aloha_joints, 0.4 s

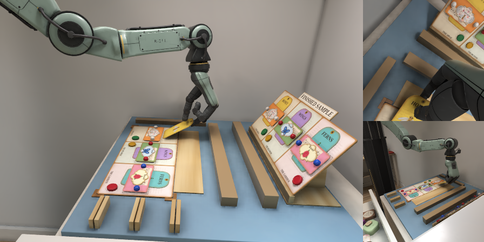R joints -2 42 54 -8 -92 29, 712 30 80, -48 16 -86, 75 -43 -50, 2, tips 19 41 149, 21 72 151, 8 52 86, -13 49 77. Torso joints 667. Camera 440 -684 378, 30 88 -37, 95 -31 4
[-0.044, 0.727, 0.947, -0.131, -1.610, 0.500, 0.02, 0.019, 0.041, 0.149, 0.021, 0.072, 0.151, 0.008, 0.052, 0.086, -0.013, 0.049, 0.077, 0.667]

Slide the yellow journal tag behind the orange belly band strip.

[-0.036, 0.785, 0.748, -0.133, -1.462, 0.513, 0.02, 0.019, 0.041, 0.149, 0.021, 0.072, 0.150, 0.007, 0.052, 0.089, -0.013, 0.049, 0.080, 0.667]
